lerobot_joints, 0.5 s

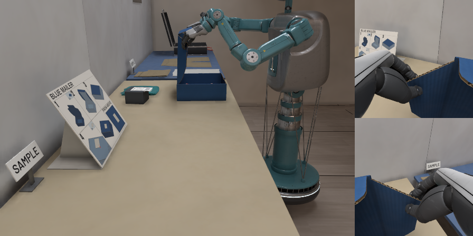R joints 96 43 -74 98 46 -79 111, 653 -206 321, 44 40 -80, 70 -71 3, 0, tips 15 43 122, 22 54 124, 4 57 124. L joints 66 18 -24 98 14 -99 79, 654 200 321, 44 -40 -80, -71 -71 -4, 0, tips 15 -43 123, 21 -54 125, 4 -57 125. Torso joints 295. Base. Camera 615 1848 503, 5 -94 -34, -100 -5 -2
{"right_j1.pos": 96.3, "right_j2.pos": 42.6, "right_j3.pos": -74.4, "right_j4.pos": 98.2, "right_j5.pos": 45.5, "right_j6.pos": -79.5, "right_j7.pos": 111.3, "right_grip.pos": 0, "right_thumb_x.pos": 15.3, "right_thumb_y.pos": 43.1, "right_thumb_z.pos": 122.0, "right_index_x.pos": 21.9, "right_index_y.pos": 54.4, "right_index_z.pos": 124.5, "right_middle_x.pos": 4.3, "right_middle_y.pos": 57.4, "right_middle_z.pos": 124.4, "left_j1.pos": 65.5, "left_j2.pos": 18.1, "left_j3.pos": -23.8, "left_j4.pos": 98.1, "left_j5.pos": 13.7, "left_j6.pos": -98.5, "left_j7.pos": 78.7, "left_grip.pos": 0, "left_thumb_x.pos": 14.5, "left_thumb_y.pos": -43.2, "left_thumb_z.pos": 123.0, "left_index_x.pos": 21.2, "left_index_y.pos": -54.4, "left_index_z.pos": 125.0, "left_middle_x.pos": 4.3, "left_middle_y.pos": -57.3, "left_middle_z.pos": 125.1, "t1.pos": 294.8, "forward.pos": 0.0, "left.pos": 0.0, "turn_left.pos": 0.0}

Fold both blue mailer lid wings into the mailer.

{"right_j1.pos": 96.4, "right_j2.pos": 39.1, "right_j3.pos": -75.4, "right_j4.pos": 100.6, "right_j5.pos": 42.0, "right_j6.pos": -87.5, "right_j7.pos": 120.3, "right_grip.pos": 0, "right_thumb_x.pos": 20.7, "right_thumb_y.pos": 58.0, "right_thumb_z.pos": 116.0, "right_index_x.pos": 20.4, "right_index_y.pos": 42.8, "right_index_z.pos": 119.6, "right_middle_x.pos": 4.3, "right_middle_y.pos": 49.8, "right_middle_z.pos": 121.2, "left_j1.pos": 65.6, "left_j2.pos": 15.9, "left_j3.pos": -27.5, "left_j4.pos": 100.4, "left_j5.pos": 8.0, "left_j6.pos": -103.6, "left_j7.pos": 86.1, "left_grip.pos": 0, "left_thumb_x.pos": 20.5, "left_thumb_y.pos": -59.3, "left_thumb_z.pos": 115.7, "left_index_x.pos": 19.5, "left_index_y.pos": -38.7, "left_index_z.pos": 118.0, "left_middle_x.pos": 4.4, "left_middle_y.pos": -48.7, "left_middle_z.pos": 121.5, "t1.pos": 295.8, "forward.pos": 0.1, "left.pos": 0.0, "turn_left.pos": 0.0}
